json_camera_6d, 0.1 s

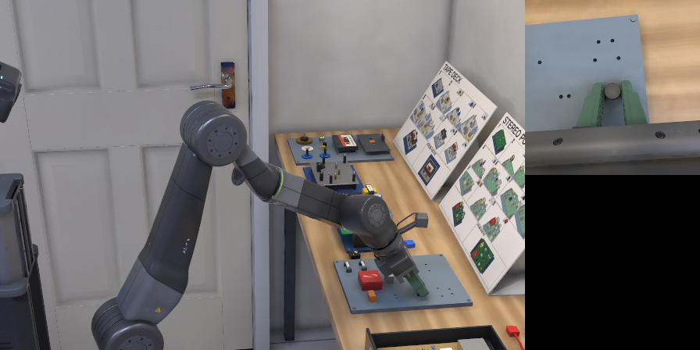R 336 239 1618, 58 72 39, 10 41 -91, 20. Base. Camera 1728, -1 -91 -42
{"arm": {"position": [0.336, 0.239, 1.618], "rotation": [0.809, -0.564, -0.165, 0.103, 0.412, -0.905], "gripper": 0.020}, "base": [0.000, 0.000, 0.000]}

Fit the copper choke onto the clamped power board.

{"arm": {"position": [0.337, 0.240, 1.618], "rotation": [0.809, -0.564, -0.165, 0.103, 0.413, -0.905], "gripper": 0.000}, "base": [0.000, 0.000, 0.000]}
